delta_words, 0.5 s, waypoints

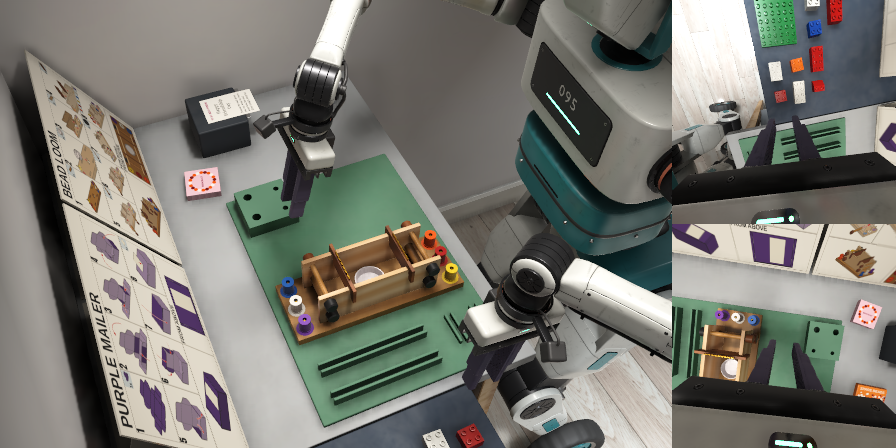R -77 958 827, -19 98 -8, -39 0 92, 31. L 215 957 492, -13 99 -5, -91 -14 -38, 31. Base. Camera 1114, 0 78 63, 100 0 0

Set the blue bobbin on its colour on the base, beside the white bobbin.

done
